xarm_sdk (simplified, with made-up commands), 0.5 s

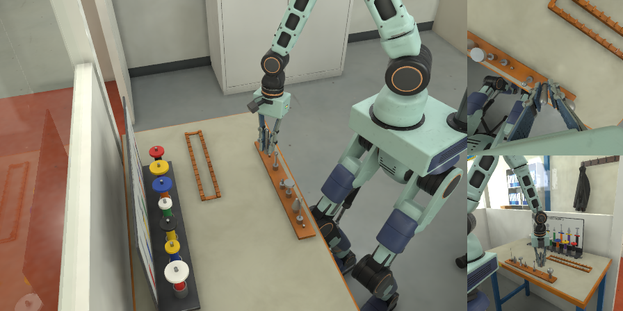R 304 -235 78, 13 5 -99, 45 -89 1, 17. Base. Camera 922 559 946, -39 -63 -67, -83 56 -4
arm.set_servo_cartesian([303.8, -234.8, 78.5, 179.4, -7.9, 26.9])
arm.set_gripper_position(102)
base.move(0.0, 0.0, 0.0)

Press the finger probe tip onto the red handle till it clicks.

arm.set_servo_cartesian([406.0, -177.0, 115.4, 179.9, -7.4, 29.0])
arm.set_gripper_position(0)
base.move(0.1, -0.3, 0.0)
